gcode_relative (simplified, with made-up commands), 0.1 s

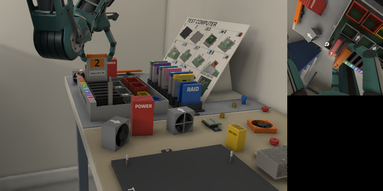R 218 394 148, -2 20 -98, 14 -97 -20, 123, tips 0 -116 131, 41 24 154, -39 23 154. Base. Camera 161 -608 331, 22 92 -32, 98 -22 3

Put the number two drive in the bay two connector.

G91 G1 X0.0 Y0.1 Z-3.9 A0.0 B0.0 C0.0 S108.2
